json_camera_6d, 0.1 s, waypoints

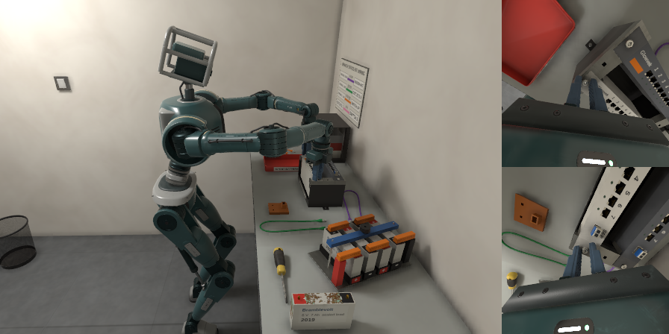R 269 40 1222, 0 90 44, 76 -29 59, 16. L 263 -65 1432, -1 90 44, 55 37 -75, 15. Base. Camera 712, 0 -90 -44
{"right": {"position": [0.269, 0.040, 1.222], "rotation": [-0.654, -0.336, 0.677, 0.756, -0.287, 0.588], "gripper": 0.016}, "left": {"position": [0.263, -0.065, 1.432], "rotation": [0.834, -0.237, 0.498, 0.552, 0.370, -0.748], "gripper": 0.015}, "base": [0.000, 0.000, 0.000]}

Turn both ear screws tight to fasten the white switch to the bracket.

{"right": {"position": [0.270, 0.040, 1.221], "rotation": [-0.932, -0.162, 0.323, 0.361, -0.411, 0.837], "gripper": 0.016}, "left": {"position": [0.263, -0.065, 1.432], "rotation": [0.474, -0.386, 0.791, 0.880, 0.220, -0.420], "gripper": 0.015}, "base": [0.000, 0.000, 0.000]}
